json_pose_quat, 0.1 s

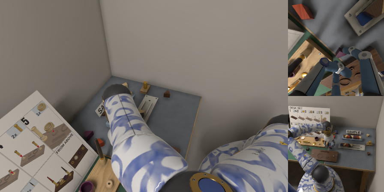R 450 -71 39, 0 0 -100, -100 -2 0, 41, tips 0 28 102, 25 14 147, -25 14 146. Base. Camera 348 259 606, 8 -73 -67, -100 -9 -2
{"arm": {"position": [0.450, -0.071, 0.039], "rotation": [0.001, -0.715, 0.699, 0.002], "gripper": 0.041, "thumb": [0.000, 0.028, 0.102], "index": [0.025, 0.014, 0.147], "middle": [-0.025, 0.014, 0.146]}, "base": [0.000, 0.000, 0.000]}

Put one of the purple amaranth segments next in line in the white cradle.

{"arm": {"position": [0.450, -0.071, 0.032]}}
